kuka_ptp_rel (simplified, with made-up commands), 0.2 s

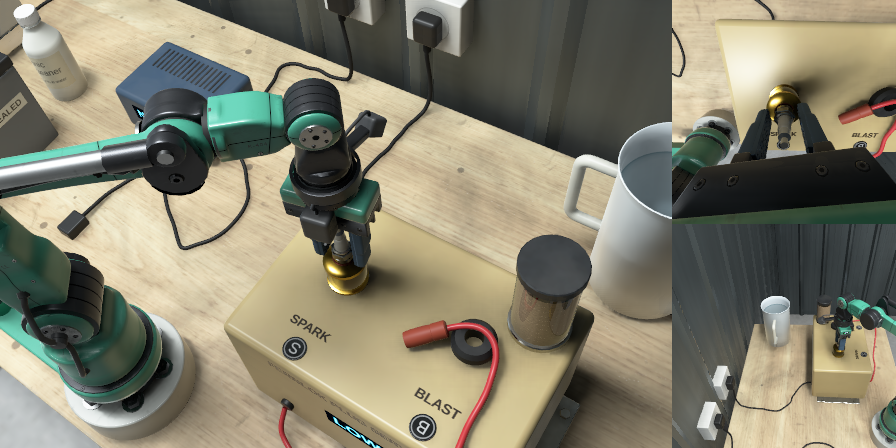R joints 49 -7 89 0 90 119, 181 -210 1127, 0 0 -100, 20 -98 0, 29. Camera -75 -465 1679, 41 41 -82, 57 -81 -12

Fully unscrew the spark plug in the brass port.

PTP_REL {A1 0.08, A2 0.05, A3 0.01, A4 0.09, A5 0.06, A6 7.70}
GRIP(0.5)
